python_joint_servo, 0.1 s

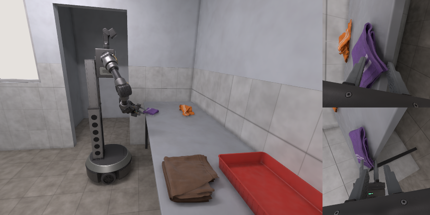R joints 32 47 -117 95 41 -4 -44, 370 -190 55, 59 66 -46, -31 -34 -89, 30. L joints 15 -2 -92 56 56 -24 -51, 444 -53 18, 88 -24 -41, -39 11 -91, 42. Torso joints 935. Base. Camera 186 -1798 638, 25 92 -30, 97 -24 4
right.servo_j([0.565, 0.815, -2.042, 1.653, 0.723, -0.064, -0.762])
right.gripper.move(0.030)
left.servo_j([0.255, -0.030, -1.613, 0.984, 0.985, -0.424, -0.894])
left.gripper.move(0.042)
torso.move(0.935)
base.move(0.000, 0.000, 0.000)

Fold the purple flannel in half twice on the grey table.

left.servo_j([0.256, -0.030, -1.613, 0.988, 0.986, -0.427, -0.897])
left.gripper.move(0.034)
